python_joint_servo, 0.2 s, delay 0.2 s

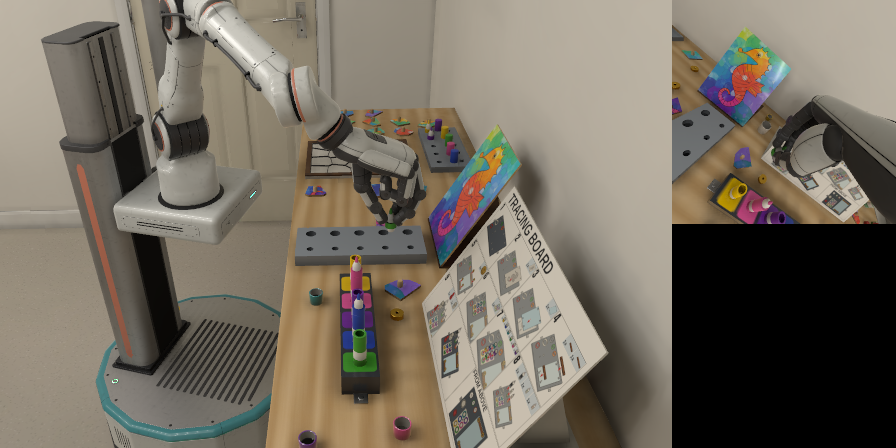R joints 39 22 83 25 71 -101, 647 -279 206, 10 4 -99, 91 41 11, 5, tips 22 53 176, 34 78 178, 9 80 178, -15 61 80, -31 60 73. Torso joints 435. Base. Camera 833 -1225 766, -25 82 -52, 96 28 -2
arm.servo_j([0.680, 0.381, 1.449, 0.432, 1.240, -1.755])
arm.gripper.move(0.005)
arm.move_thumb(0.022, 0.053, 0.176)
arm.move_index(0.034, 0.078, 0.178)
arm.move_middle(0.009, 0.080, 0.178)
arm.move_ring(-0.015, 0.061, 0.080)
arm.move_little(-0.031, 0.060, 0.073)
torso.move(0.435)
base.move(0.000, 0.000, 0.000)

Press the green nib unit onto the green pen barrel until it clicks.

arm.servo_j([0.800, 0.511, 1.262, 0.408, 1.223, -1.663])
arm.gripper.move(0.000)
arm.move_thumb(0.022, 0.062, 0.175)
arm.move_index(0.033, 0.073, 0.177)
arm.move_middle(0.009, 0.072, 0.174)
arm.move_ring(-0.015, 0.061, 0.079)
arm.move_little(-0.030, 0.059, 0.073)
